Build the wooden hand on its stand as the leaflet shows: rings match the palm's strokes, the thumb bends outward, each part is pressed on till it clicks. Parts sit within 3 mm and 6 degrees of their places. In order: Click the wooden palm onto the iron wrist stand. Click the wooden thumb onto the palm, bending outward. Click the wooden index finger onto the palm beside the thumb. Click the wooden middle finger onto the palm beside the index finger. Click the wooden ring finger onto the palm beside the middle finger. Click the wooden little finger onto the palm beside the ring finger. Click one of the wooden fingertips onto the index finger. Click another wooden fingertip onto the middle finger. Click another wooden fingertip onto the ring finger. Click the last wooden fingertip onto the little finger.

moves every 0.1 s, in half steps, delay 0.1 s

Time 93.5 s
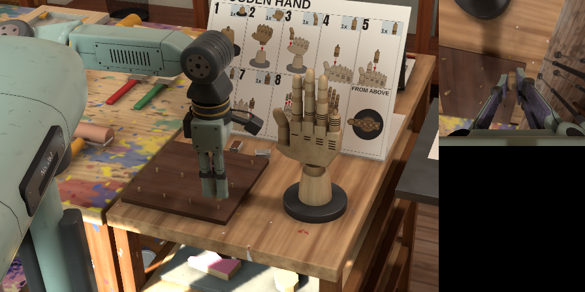C532 R490678514500600500477500403015e406625542

R569414468e579458482
R578420461
R583426460
R584430461
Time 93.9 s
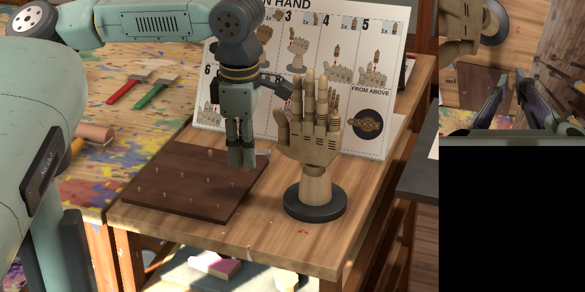C532 R504660507499600500477499403015e424616537

R589432468
R594436479
R600440492
R599448518
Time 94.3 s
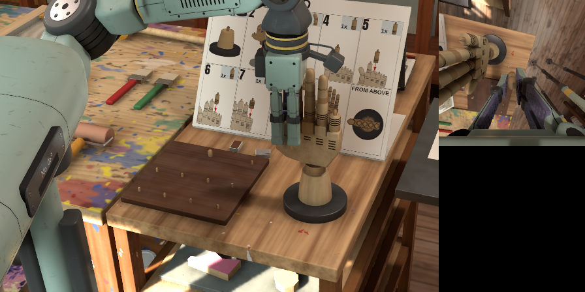C532 R521648501499600499477499403015e439611530

R590458542
R564474562
R535492566
R507504552
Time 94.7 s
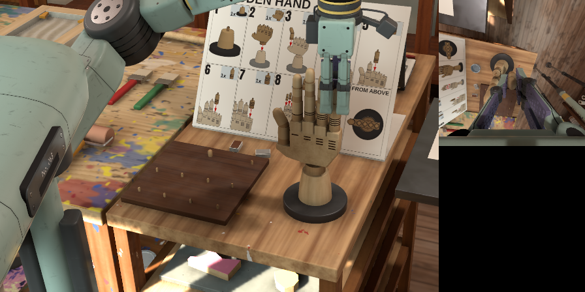C532 R540638509499600499477499403015e457610519

R489510531
R487506512
hold
hold
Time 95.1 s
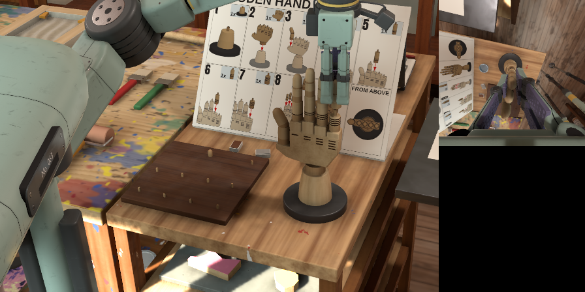C532 R539639515500600500477500403015e454611521

R500502500
hold
hold
hold
R498504501
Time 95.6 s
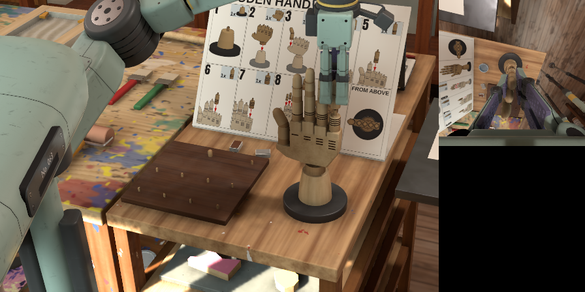C532 R539640515500600500477500403015e454611521

R498508501
R500512503
R500516500
R500518500
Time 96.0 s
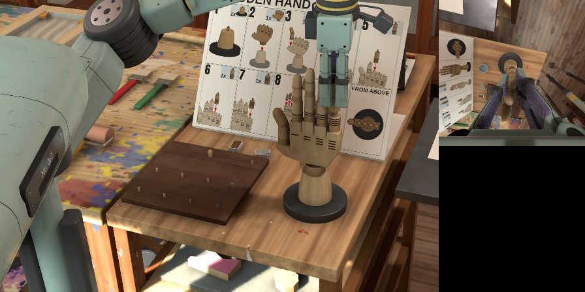C532 R538641515500600500477500403015e454611522

R498520501
R498520501
R500520503
R500516500
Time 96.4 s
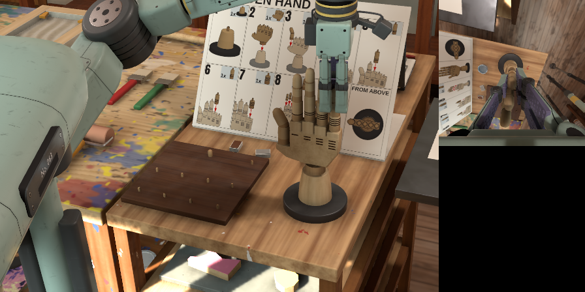C532 R538644515500600500477500403015e453612523

hold
R500510503
R500506503
R498502501
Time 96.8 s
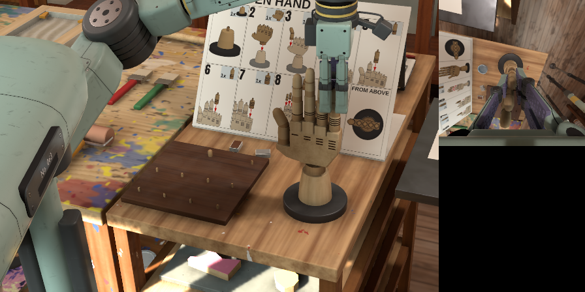C532 R538644515500600500477500403015e453612523

R498500501
R498498501
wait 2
R500498500500500500515
hold
